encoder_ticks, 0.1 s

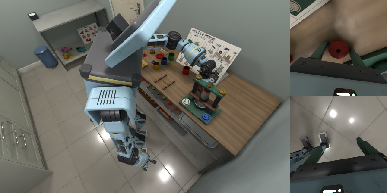R joints 19 23 -73 41 24 -20 52, 118 -300 393, 0 0 -100, -2 -100 0, 110. L joints 98 24 -98 71 -94 77 49, 565 152 874, -1 0 -100, 1 -100 0, 74. Torso joints 475. Base. Camera 222 -552 1716, -8 60 -80, 100 3 -8
2264,2313,1219,2512,2323,1816,2642,110,3158,2316,938,2860,973,2920,2609,74,475,0,0,2048

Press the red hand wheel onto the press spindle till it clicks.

2264,2312,1219,2511,2323,1816,2642,110,3157,2316,938,2860,972,2919,2609,74,475,0,0,2048
